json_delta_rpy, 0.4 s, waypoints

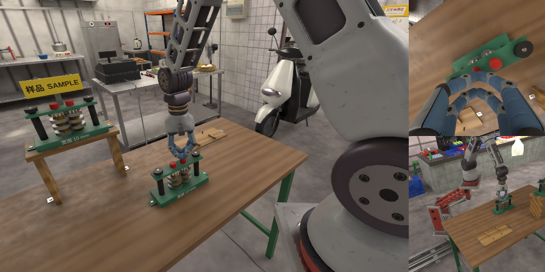R 610 -346 132, -1 1 -100, 97 26 0, 0, tips 18 -4 144, 18 5 144, -18 4 146, -18 -5 146. Base. Camera 501 223 516, 5 -87 -49, -100 -5 -2

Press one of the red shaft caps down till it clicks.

{"arm": {"position": {"x": 1.3, "y": 1.6, "z": 7.6}, "rotation": {"roll": -1.0, "pitch": -0.3, "yaw": -0.2}, "thumb": {"thumb_x": 0.0, "thumb_y": 29.0, "thumb_z": -17.9}, "index": {"index_x": 0.0, "index_y": -39.4, "index_z": -29.1}, "middle": {"middle_x": 0.0, "middle_y": -40.0, "middle_z": -32.0}, "ring": {"ring_x": 0.0, "ring_y": 39.9, "ring_z": -32.2}}}
